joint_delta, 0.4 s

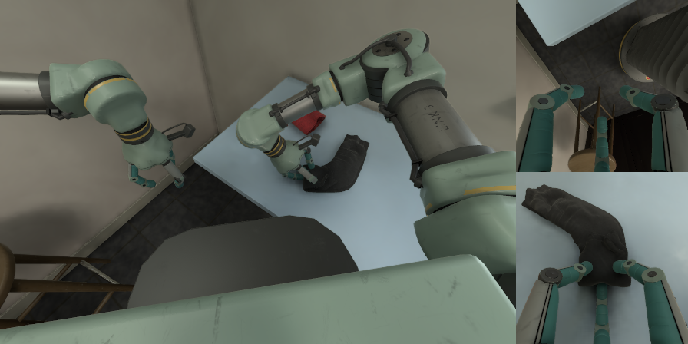R joints 93 15 -121 105 136 -127 -7, 410 -204 851, -11 -66 -74, -80 51 -33, 36, tips 0 -25 147, 24 13 146, -22 13 147. L joints 105 42 -109 125 -113 92 -75, 401 177 931, 0 0 -100, -63 -78 0, 60, tips 0 38 147, 33 -19 147, -33 -19 147. Torso joints 341. Base. Head -8 56. Camera 97 -9 1363, 55 -8 -83, -14 -99 0

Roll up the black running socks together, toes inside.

R492508499502487502499476t500510500i488493500m510495500 L500500500500500500500499t500500500i500500500m500500500 B500500500 E499500
